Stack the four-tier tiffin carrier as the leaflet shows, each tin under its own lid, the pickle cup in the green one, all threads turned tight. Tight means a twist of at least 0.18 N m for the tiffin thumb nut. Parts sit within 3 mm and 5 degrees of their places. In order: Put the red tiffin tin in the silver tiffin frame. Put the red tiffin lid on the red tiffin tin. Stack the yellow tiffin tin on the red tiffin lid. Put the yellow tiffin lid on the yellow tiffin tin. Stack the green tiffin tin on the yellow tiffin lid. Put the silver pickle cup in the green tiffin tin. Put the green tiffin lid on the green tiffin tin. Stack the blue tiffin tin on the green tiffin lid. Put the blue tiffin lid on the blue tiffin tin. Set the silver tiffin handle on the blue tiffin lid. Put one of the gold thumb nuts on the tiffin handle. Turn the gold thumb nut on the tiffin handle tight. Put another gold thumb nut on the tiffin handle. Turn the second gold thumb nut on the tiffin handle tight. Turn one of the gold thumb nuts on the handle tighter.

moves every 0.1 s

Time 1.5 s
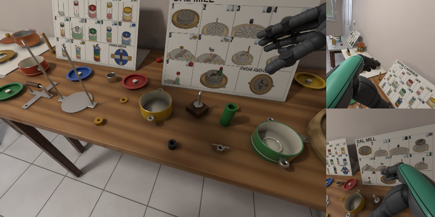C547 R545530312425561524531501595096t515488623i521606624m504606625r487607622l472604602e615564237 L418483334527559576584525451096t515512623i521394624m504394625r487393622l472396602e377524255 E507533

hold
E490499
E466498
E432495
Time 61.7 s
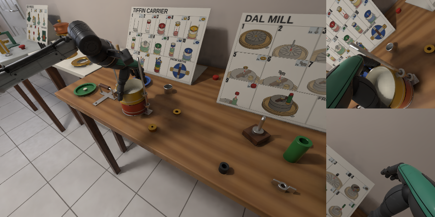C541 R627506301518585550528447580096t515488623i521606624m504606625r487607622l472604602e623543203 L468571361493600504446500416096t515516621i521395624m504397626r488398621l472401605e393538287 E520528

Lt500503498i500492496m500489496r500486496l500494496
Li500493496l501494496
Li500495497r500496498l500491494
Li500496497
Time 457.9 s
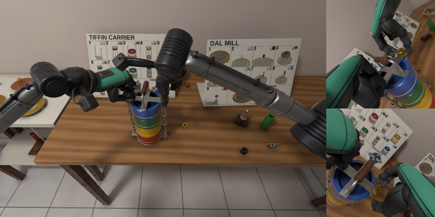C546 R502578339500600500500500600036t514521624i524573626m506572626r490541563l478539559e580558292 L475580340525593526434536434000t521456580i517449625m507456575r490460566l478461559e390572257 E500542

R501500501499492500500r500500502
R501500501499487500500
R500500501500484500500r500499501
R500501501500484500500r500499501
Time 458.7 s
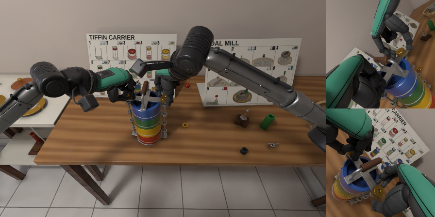C546 R502578339500600500465500594036t514521624i524573626m506572626r490540566l479539559e587558289 L475580340525593526434536434000t521456580i517450625m507456575r490460566l478461559e390572257 E500542

R500500501500495500500 Li500499500
R500501502
hold
hold
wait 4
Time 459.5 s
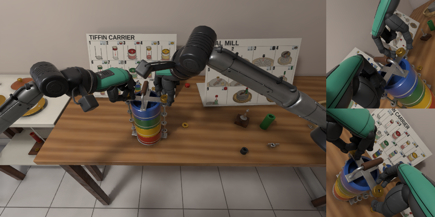C546 R502578339500600500459500591036t514521624i524573626m506572626r490540566l479539559e588558288 L475580340525593526434536434000t521456580i517450625m507456575r490460566l478461559e390572257 E500542

Rt501502500i499497500m500497500
Rt501505500i499494500m500494500
hold
Rt500504500i500499499m500494499
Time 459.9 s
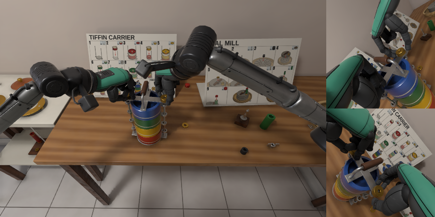C546 R502578339500600500459500591029t515525624i523570626m506567626r490540566l479539559e588558288 L475580340525593526434536434000t521456580i517450625m507456575r490460566l478461559e390572257 E500542

Rt500503500i500500499m500494499
Rt500503500m500499500
Rt500504500 Li500498500
Rt500504500i500501500
Rt500504500
Rt500505498i500497499m500495498
Rt501513496i499493499m500491497r500500497l500500498
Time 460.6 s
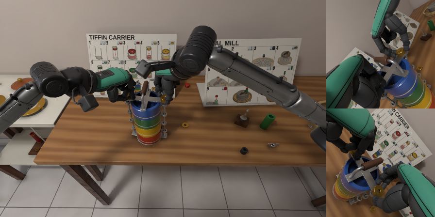C546 R502578339500600500459500591023t515530624i523570625m506567626r490540566l479539559e588558288 L475580341525593526434536434000t521456580i517449625m507456575r490460566l478461559e390572257 E500542

Rt502520493i499490498m500487495
Rr500500497l501500497
Rt502520493i499492498m499487495r500500497 Li499498500
Rr500500497l501500498
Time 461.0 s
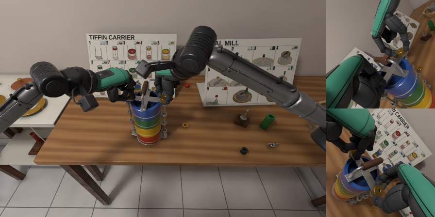C546 R502578339500600500459500591019t515532624i523566624m507565625r490540562l479539556e588558288 L475580340525593526434536434000t521456580i517450625m507456575r490460566l478461559e390572257 E500542

Rr500500497l500500498
Rt502521492m500487495r500500497l500500498
Rt503526490i499490497m500485494l500500498
R499500501500503500500t503524491r499501498l500501498
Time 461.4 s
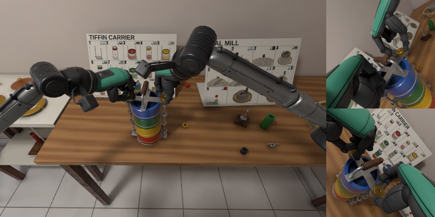C546 R502578339500600500459500591019t515532624i523566624m507565625r491540559l479539553e588558288 L475580340525593526434536434000t521456580i517449625m507456575r490460566l478461559e390572257 E500542

R499500501500507500500t503522492i499491498m499486495
R499500501500510500500t503525490i499490497m499485493l500501499
R500500501500510500500t504527489m499484493r500501499l500501499
R500500501499510500500
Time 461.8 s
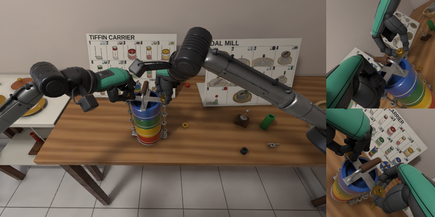C546 R502578339500600500470500595019t514532624i524565624m507566626r490541557l478541552e586558289 L475580340525593526434536434000t521456580i517449625m507456575r490460566l478461559e390572257 E500542

R500500501499510500500r500501499l500501499
R500500501500510499500
R500500501500510499500e494497504
R500500501500510500500m498482492r500502499
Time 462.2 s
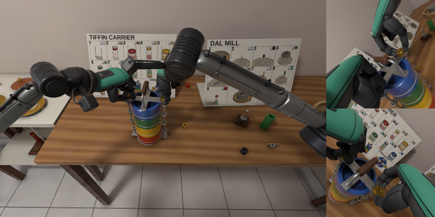C546 R502578339500600500484500599018t513532623i524565624m507566626r490542556l478542551e583558290 L475580340525593526434536434000t521456580i517449625m507456575r490460566l478461559e390572257 E500542

R501500501500510500500
R500500501500510500500t508526490m499483493
R500500501499510500500
R501500501499507500500
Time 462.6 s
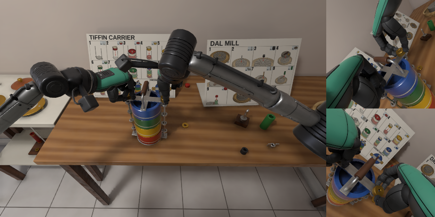C546 R502578339500600500498500600017t512533623i525565624m505565625r490543555l478542551e581558292 L475580340525593526434536434000t521456580i517449625m507456575r490460566l478461559e390572257 E500542

hold
hold
Rt510525490i497490497
Rt508520493i497492498m500487495
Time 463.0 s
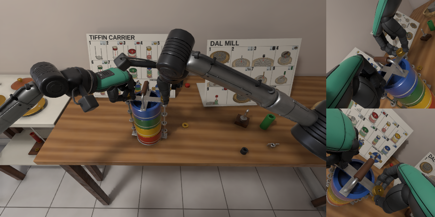C546 R502578339500600500501500600017t513533623i525565624m506565625r490543555l478542551e580558292 L475580340525593526434536434000t521456580i517449625m507456575r490460566l478461559e390572257 E500542

Rt503508498i499497499m500495498
Rt499500500i501500500m500501500
Rt500499500i500501500m500501500
Rt500499500i500502500m500501500 Li500499500
Rt500498500m500502500
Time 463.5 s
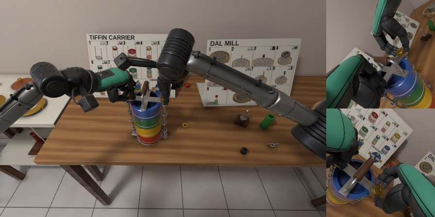C546 R502578339500600500501500600022t512531624i525568625m506568626r490543555l478542551e580558292 L475580340525593526434536434000t521456580i517449625m507456575r490460566l478461559e390572257 E500542

Rt500494500i500505500m500505500r500499501l500500501
Rt502491500i499508500r500498504l501498503
Rl500499503
Ri499502500r500499506l501498505
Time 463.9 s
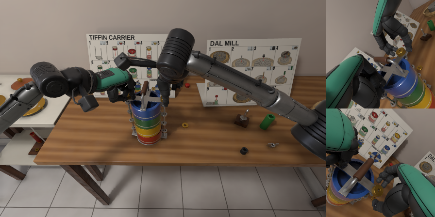C546 R502578339500600500501500600037t514522624i524576625m506572626r490541559l478540554e580558292 L475580341525593526434536434000t521456580i517449625m507456575r490460566l478461559e390572257 E500542

Rt501499501i499498501l500499503
Ri499496501r500500502l500500503 Li500500499
Rt501500500r500500502l500500502
R499500502500497500500i500499500l501499502
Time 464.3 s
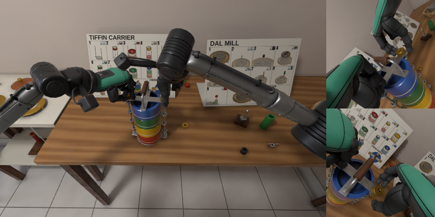C546 R502578339500600500500500600035t515522624i523572626m506572626r490541563l478539558e580558292 L475580341525593526434536434000t521456580i517449625m507456575r490460566l478461559e390572257 E500542

R499500502500493500500r500500502l501500501
R500500501500489500500r500500502l501500501
R500501501500486500500l500500501
R500501502500484500500r500499501
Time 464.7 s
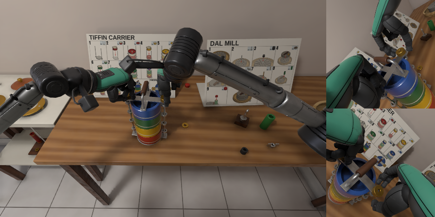C546 R502578339500600500483500599036t515522624i524572626m506572626r490541566l479539559e583558291 L475580341525593526434536434000t521456580i517449625m507456575r490460566l478461559e390572257 E500542

R499501502500483500500
R499500501500485500500
R499500501500487500500
R500500501500490500500
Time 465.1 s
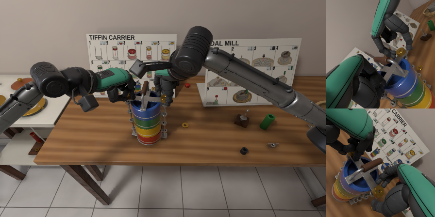C546 R502578339500600500462500593036t515522624i524572626m506572626r490540566l479539560e587558289 L475580341525593526434536434000t521456580i517449625m507456575r490460566l478461559e390572257 E500542

R500501502500493500500
hold
hold
R500500501
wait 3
Rt500501500i500497500m501497499
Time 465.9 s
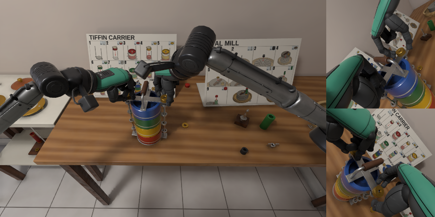C546 R502578339500600500458500591036t515522624i524572626m506572626r490540566l479539560e588558288 L475580341525593526434536434000t521456580i517449625m507456575r490460566l478461559e390572257 E500542

Rt500504500i500494500m501494499
hold
Rt500504500i500494500m500495500
Rt500503500i500494500m499500500
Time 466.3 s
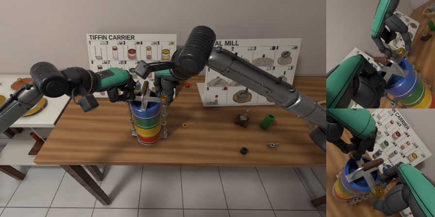C546 R502578339500600500459500591026t515526624i524567626m507567625r490540566l479539560e588558288 L475580340525593526434536434000t521456580i517449625m507456575r490460566l478461559e390572257 E500542

Rt500503500i500499500
Rt500504500m500501500
Rt500504500
Rt500504500
Rt500503499i499495499m500497499
Rt501513496i499490497m500493497r500501498l500500498
Rt502522492i498485496m499489496r500500497l501500497
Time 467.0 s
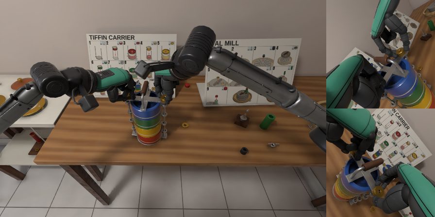C546 R502578339500600500459500591020t515530624i524565626m506566625r490540565l479539559e588558288 L475580341525593526434536434000t521456580i517449625m507456575r490460566l478461559e390572257 E500542

Rt503524491i498485495m499488496r500500497 Li500499500
Rt503525490i498485495r500500497l501501497
Rm500488495r500500497
Rr500500497l500500498
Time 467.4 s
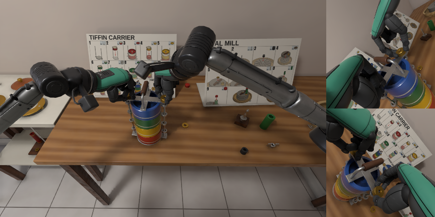C546 R502578339500600500458500591018t515532624i525563625m506565625r490540561l479540555e588558288 L475580341525593526434536434000t521456580i517449625m507456575r490460566l478461559e390572257 E500542

Rt503518494i497489497m500491497r500500497l500500498
Rl500500498
R499500501499503500500t503519494r499501497l500501498
R500500501499507500500t503522492i498487495m500490496l500501498e497497503
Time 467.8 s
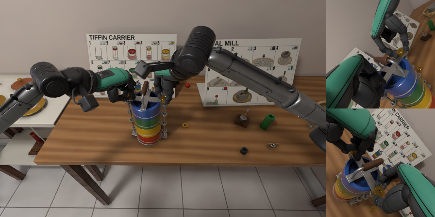C546 R502578339500600500460500592018t515531624i524564626m506566625r490541558l479540553e587558289 L475580341525593526434536434000t521456580i517449625m507456575r490460566l478461559e390572257 E500542

R500501501500510500500t503523491i498486495m500489495
R500501501500510500500t504526490i497485495m500487495r500501499l500501499
R500500501500510500500t505527489r500502499
R501500502500510499500
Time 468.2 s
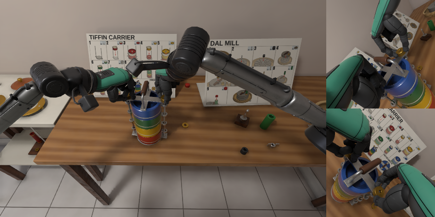C546 R502578339500600500473500596018t514532624i524563625m507566625r490542556l478541551e585558290 L475580340525593526434536434000t521456580i517449625m507456575r490460566l478461559e390572257 E500542

R501500502500510499500m499486494
R501500502500510500500
R502500502500511500500
R502500502500511499500
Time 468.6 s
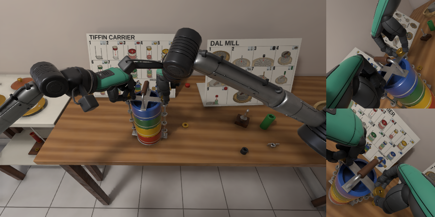C546 R502578339500600500487500599017t512532623i524562625m507566625r490543556l478542551e582558291 L475580340525593526434536434000t521456580i517449625m507456575r490460566l478461559e391572257 E500542

R502500502500510499500t508527489m499485494 Li500500499
R502500502500510500500
R503500501499507500500
hold
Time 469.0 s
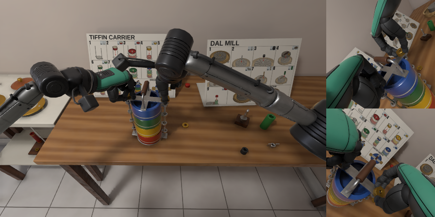C546 R501578339500600500499500600017t512532623i524562625m507567625r490543556l478542551e580558292 L475580340526593526434536434000t521456580i517449625m507456575r490460566l478461559e391572257 E500542

Rt510527489
hold
R501500501500500500500 Li500501499
hold
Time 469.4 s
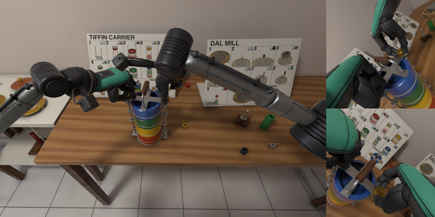C546 R501578339500600500499500600017t513532623i524562625m507567625r490543556l478542551e579558292 L475580340526593526434536434000t521456580i517449625m507456575r490460566l478461559e391572257 E500542

hold
hold
R500500501500500500500t510527489
hold
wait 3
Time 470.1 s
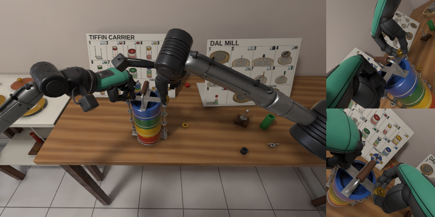C546 R501578339500600500499500600016t516533624i524561625m507567625r490543556l478542551e579558292 L475580340525593526434536434000t521456580i517449625m507456575r490460566l478461559e390572257 E500542

R500500501500500500500
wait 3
Rt504516494i498492497m499490496
Rt501503499i500499499m500498499
Rt500499500i500501500m500501500
Rt500499500i500501500m500501500
Rt501499500i500502500m500502500
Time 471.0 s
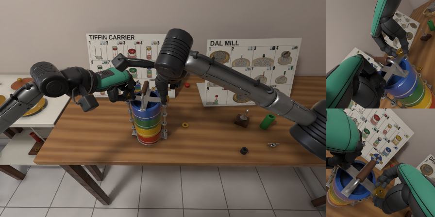C546 R501578339500600501498499600021t515530624i524564625m507569625r490543556l478542551e579558292 L475580340525593526434536434000t521456580i517449625m507456575r490460566l478461559e390572257 E500542

Rt501498500i500502500m500502500
Rt500492500i500509500m500507500r500499502l500499501
Rt500492500m500505500r500499504l500499503
Ri499505500m500501500r500497505l500499503
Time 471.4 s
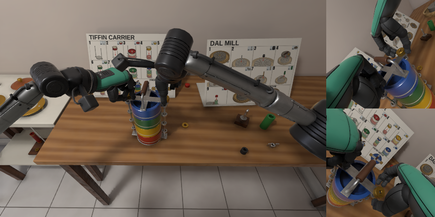C546 R501578339500600501499499600034t515524624i524571625m507574625r490542558l478541552e579558292 L475580341525593526434536434000t521456580i517449625m507456575r490460566l478461559e390572257 E500542

Rt500498500r500499506l501499505
hold
Rr500501503l500500503
R500501501500499500500r500500502l500500502
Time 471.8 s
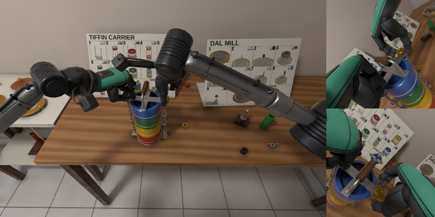C546 R501578339500600501498499600036t515522624i523572625m507573625r490541564l478540558e579558292 L475580340525593526434536434000t521456580i517449625m507456575r490460566l478461559e390572257 E500542

R502501502499497499500r500500502
R503501502499494499500
R502500502500489500500l501500501
R500501501500485500500
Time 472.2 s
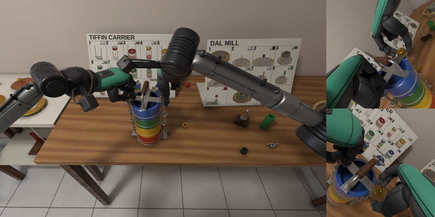C546 R502578339501600500486500599036t515522624i523572625m507573625r490541566l479540559e582558291 L475580340525593526434536434000t521456580i517449625m507456575r490460566l478461559e390572257 E500542

R500501501500484500500
R500501501499484500500
R500500502499486500500
R500500502500489501500l500499500
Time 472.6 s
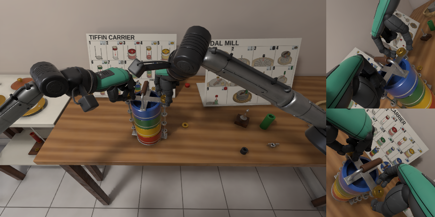C546 R502578339501600500465500594036t515522624i523572625m507573625r490541566l479540559e586558289 L475580340525593526434536434000t521456580i517449625m507456575r490460566l478461559e390572257 E500542

R500501501500492501500
R500501501500494500500
hold
hold
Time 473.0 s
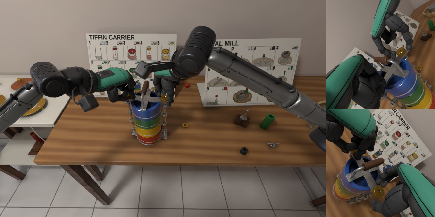C546 R502578339501600500458500591036t515522624i523572625m507573625r490541566l479539559e588558288 L475580340525593526434536434000t521456580i517449625m507456575r490460566l478461559e390572257 E500542

hold
Rt500503501i500496500m500495500
Rt500504501i500495500
Rt500504500i500495500m500495500
Rt499505500i501500500m500495500
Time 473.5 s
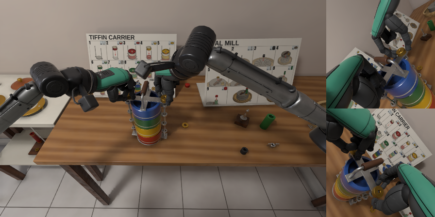C546 R502578339501600500458500591028t516526625i524569626m507567625r490541566l479539559e588558288 L475580340525593526434536434000t521456580i517450625m507456575r490460566l478461559e390572257 E500542

Rt499505500m500495500
Rt500505500i500501500m500495500 Li500500499
Rt500505500m500499500
Rt501509498i499494499m499495498r500500499
Rt502519493i499488497m499489495r500500497l500501498
Rt503528488i498483495m499484493l501500497
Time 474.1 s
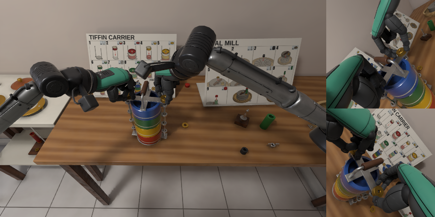C546 R502578339501600500459500591021t515531624i524570626m506564625r490541564l479539558e588558288 L475580340525593526434536434000t521456580i517450625m507456575r490460566l478461559e390572257 E500542

Rr500500497l501500497 Li500499500
Rt503528489i498483495r500500497l501501498
Rr500500497l500500498
Rr500500497l500500498
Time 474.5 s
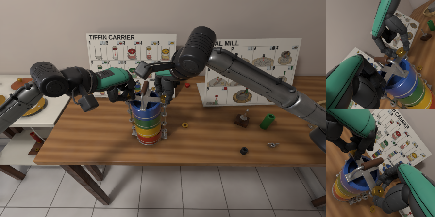C546 R502578339501600501459500591020t515531624i523569626m506563625r490541561l479539555e588558288 L475580340525593526434536434000t521456580i517450625m507456575r490460566l478461559e390572257 E500542

hold
R499500501499501500500r500501497l500501498
R499500501499505500500
R499500500500508500500
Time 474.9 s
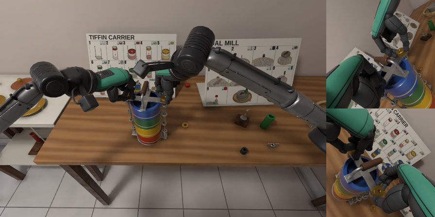C546 R502578339500600500463500593019t514531624i523567625m506563625r490541558l479540553e587558288 L475580340525593526434536434000t521456580i517450625m507456575r490460566l478461559e390572257 E500542

R499500500500510500500t503528489r499501498l500501498
R499500501500510500500
R499500501500510500500 Li499499500
R500500501499510500500t505526489i499488496r500501499l500501500
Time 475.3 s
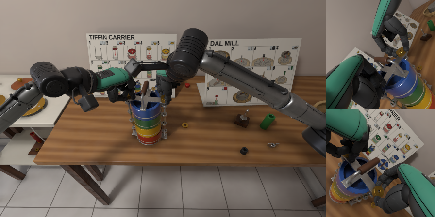C546 R502578339500600501477499597018t512532624i523565625m506564626r490542556l478541551e585559289 L475580340525593526434536434000t521456580i517449625m507456575r490460566l478461559e390572257 E500542

R500500501499510499500t505521493i500492498m499487495l500501500
R500500501500510499500t507523492i499492498m499485494
R500500501500510500500t508526489i499491497m499483492e494497504
R499500501500510500500t508527489i498489497
